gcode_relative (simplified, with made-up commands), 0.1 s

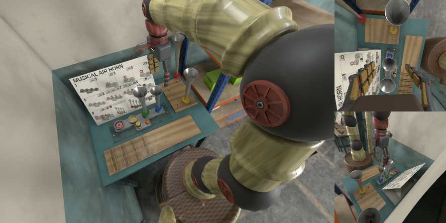R 479 16 311, 1 1 -100, -98 -18 -1, 94. Camera 37 165 779, 47 -20 -86, -39 -92 0

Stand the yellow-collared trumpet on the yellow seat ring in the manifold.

G91 G1 X0.3 Y-19.4 Z1.6 A-0.1 B-0.1 C7.2 S94.3
